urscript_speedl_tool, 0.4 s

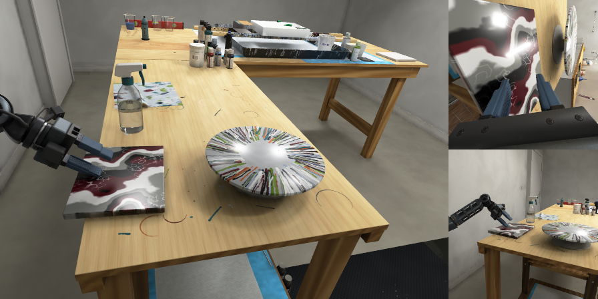R -249 405 541, 81 56 15, 55 -83 10, 46. Camera 1315, 5 53 84, 100 -9 0

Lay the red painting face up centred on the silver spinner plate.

speedl(in_tool([0.001, -0.006, -0.077, -0.24, 0.00, 0.00]), a=5)
rq_move(129)
